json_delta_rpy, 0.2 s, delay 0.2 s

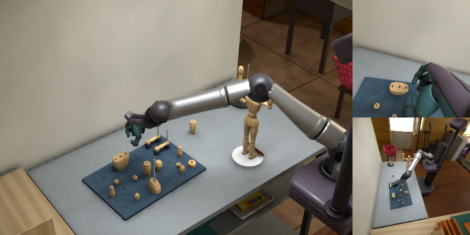R 661 479 176, 8 31 -95, 97 -24 0, 16, tips 17 25 107, 17 69 108, 6 43 74, -10 40 66, -21 39 59. Base. Camera -703 1328 1517, 62 -49 -61, -62 -79 0

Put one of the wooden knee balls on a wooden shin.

{"arm": {"position": {"x": -3.0, "y": 23.5, "z": -40.3}, "rotation": {"roll": -0.2, "pitch": 0.0, "yaw": 0.2}}}
